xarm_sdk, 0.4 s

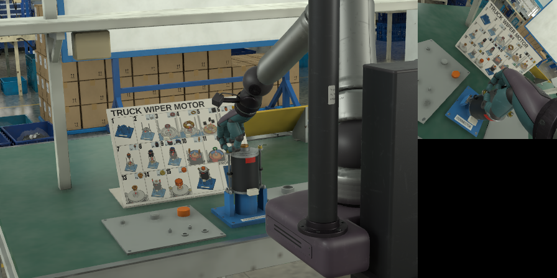R 563 61 178, 1 0 -100, 99 15 1, 0, tips 18 37 106, 19 57 108, 7 44 68, -10 40 61, -21 40 55. Base. Camera -1074 770 662, 90 -36 -24, -38 -93 -3
arm.set_servo_cartesian([563.0, 60.7, 177.9, 179.4, 0.0, 98.5])
arm.set_gripper_position(0)
arm.move_thumb(18.1, 36.5, 105.6)
arm.move_index(18.6, 57.0, 107.8)
arm.move_middle(6.5, 43.7, 68.4)
arm.move_ring(-9.6, 40.3, 60.6)
arm.move_little(-21.1, 40.0, 54.9)
base.move(0.0, 0.0, 0.0)

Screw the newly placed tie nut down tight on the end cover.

arm.set_servo_cartesian([560.8, 61.3, 177.4, 179.0, 0.1, 57.0])
arm.move_thumb(19.1, 50.4, 97.7)
arm.move_index(21.5, 40.8, 98.0)
arm.move_middle(6.6, 43.8, 63.5)
arm.move_ring(-9.5, 41.4, 56.9)
arm.move_little(-21.0, 40.7, 51.5)
base.move(0.0, -0.1, 0.0)
